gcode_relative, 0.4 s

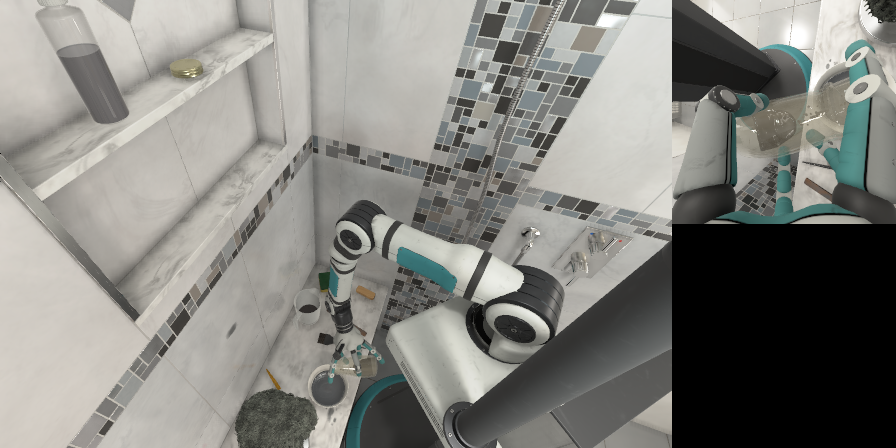R 271 202 227, -56 -3 -83, 82 -13 -56, 67, tips 0 -41 146, 97 -30 141, 21 32 145, -25 36 146, -89 -29 145. Camera -66 466 1400, 61 -30 -74, -41 -91 3

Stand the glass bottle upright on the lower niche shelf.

G91 G1 X21.0 Y18.8 Z95.5 A1.1 B-1.1 C-0.1 S51.6
